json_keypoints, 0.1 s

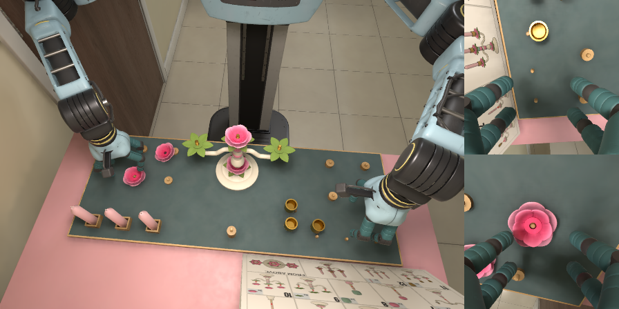R 486 -313 63, 0 0 -100, 32 -95 0, 54, tips 19 -35 131, 19 35 131, -19 35 131, -19 -35 131. L 597 242 138, 0 0 -100, -100 9 0, 56, tips 19 36 131, 19 -36 131, -19 -36 131, -19 36 131. Base. Camera 783 -6 696, -48 -5 -87, -9 100 -1
{"right": {"points": [486.4, -312.5, 182.6, 474.2, -277.3, 62.6, 497.6, -347.8, 62.5], "thumb": [18.7, -35.3, 131.2], "index": [18.6, 35.2, 131.2], "middle": [-18.6, 35.3, 131.1], "ring": [-18.6, -35.2, 131.2]}, "left": {"points": [597.1, 241.6, 258.1, 559.2, 245.2, 138.1, 634.8, 238.7, 138.0], "thumb": [18.6, 36.1, 130.8], "index": [18.6, -35.9, 130.9], "middle": [-18.6, -36.1, 130.8], "ring": [-18.6, 36.2, 131.1]}, "base": [0.0, 0.0, 0.000]}

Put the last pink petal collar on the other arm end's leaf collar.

{"right": {"points": [499.9, -296.0, 182.9, 488.1, -260.8, 62.9, 511.6, -331.3, 62.9], "thumb": [18.7, -35.7, 131.2], "index": [18.6, 35.6, 131.2], "middle": [-18.6, 36.0, 131.1], "ring": [-18.6, -35.6, 131.2]}, "left": {"points": [597.4, 242.1, 257.8, 559.0, 245.5, 137.8, 635.5, 238.9, 137.7], "thumb": [18.6, 36.9, 130.8], "index": [18.6, -37.1, 131.0], "middle": [-18.6, -37.3, 130.9], "ring": [-18.6, 37.1, 131.2]}, "base": [-0.1, 0.1, 0.000]}
